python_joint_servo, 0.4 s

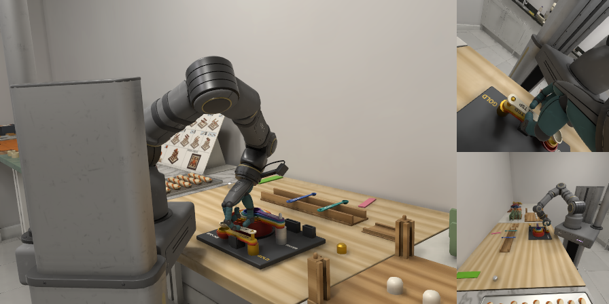R joints 124 59 72 129 -56 92 -141, 121 -218 62, -10 -11 -99, -70 72 -1, 4, tips 14 25 91, 15 47 93, 6 38 53. Torso joints 595. Base. Camera -895 -378 444, 97 17 -19, 16 -99 -6
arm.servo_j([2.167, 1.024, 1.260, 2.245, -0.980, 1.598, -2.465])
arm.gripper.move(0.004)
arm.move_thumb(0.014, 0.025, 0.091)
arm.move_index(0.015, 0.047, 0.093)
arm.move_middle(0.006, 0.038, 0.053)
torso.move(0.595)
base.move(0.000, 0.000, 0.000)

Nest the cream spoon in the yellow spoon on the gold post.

arm.servo_j([2.175, 1.053, 1.236, 2.227, -0.982, 1.589, -2.499])
arm.gripper.move(0.000)
arm.move_thumb(0.014, 0.031, 0.089)
arm.move_index(0.016, 0.040, 0.089)
